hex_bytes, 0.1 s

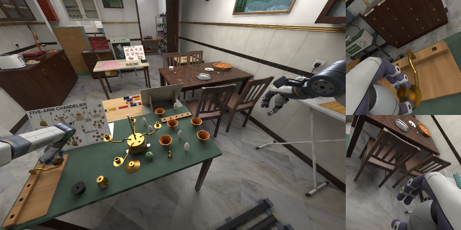R 417 302 407, 2 100 9, 17 -9 98, 34, tips 14 23 124, 24 71 126, 6 72 125, -10 40 66, -21 39 60. L -653 611 337, -10 100 -2, 81 9 58, 17, tips 15 -31 123, 24 -63 125, 6 -63 125, -10 -41 58, -22 -41 52. Base. Head 0 40. Camera 1479, 0 64 77, 100 0 0

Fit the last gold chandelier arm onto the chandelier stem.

800800800800800800A588008008008008008008008008008008008008008008007FC7FA7D4800800800FA88007F380080181880480280D803800800800800800800800800800800800
